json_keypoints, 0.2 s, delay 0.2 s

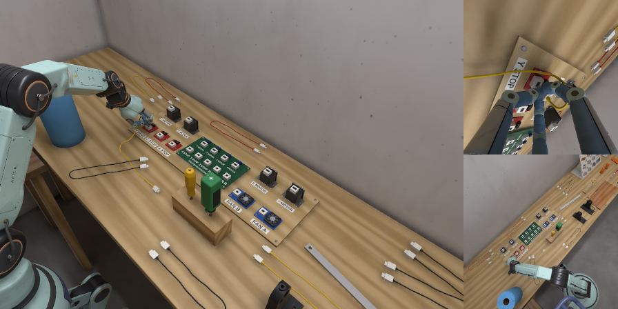R 570 252 911, 48 3 -88, 88 -1 48, 3, tips 0 -2 143, 13 3 145, -13 4 145. Base. Camera 64 -654 1679, 55 48 -69, 69 -73 4
{"arm": {"points": [511.7, 248.7, 1016.4, 559.5, 252.1, 905.8, 579.7, 251.9, 916.9], "thumb": [0.0, -2.4, 143.4], "index": [12.5, 3.3, 145.3], "middle": [-12.8, 3.6, 145.2]}, "base": [0.0, 0.0, 0.000]}

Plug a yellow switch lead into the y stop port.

{"arm": {"points": [511.7, 248.2, 1010.5, 559.6, 252.5, 900.1, 579.0, 252.1, 910.7], "thumb": [0.0, 8.7, 136.1], "index": [-8.6, -4.7, 132.3], "middle": [8.3, -4.3, 132.2]}}
